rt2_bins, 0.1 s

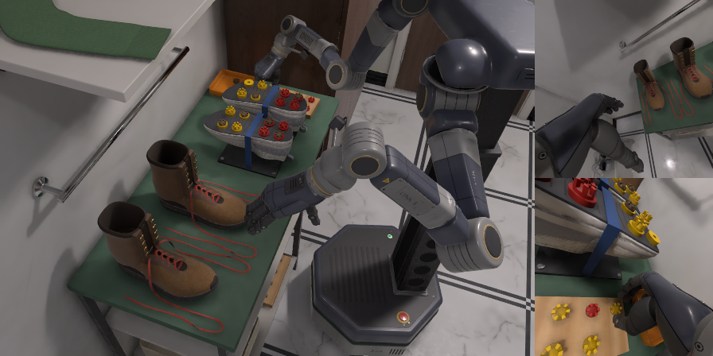R 456 -382 52, 0 0 -100, 80 61 0, 30, tips 15 24 125, 24 69 125, 7 69 126, -10 40 66, -21 39 60. L 403 441 410, 0 0 -100, -100 0 0, 96, tips 15 12 123, 21 -106 124, 4 -106 125, -13 -107 122, -28 -104 102. Base. Camera 426 972 1144, 1 -65 -76, -100 -3 1

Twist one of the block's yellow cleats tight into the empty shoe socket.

0 128 129 124 128 128 128 191 128 132 128 128 124 128 128 124 128 128 128 128 128 128 128 128 128 128 128 128 128 0 128 128 128 128 128 128 128 128 128 128 128 128 128 128 128 128 128 128
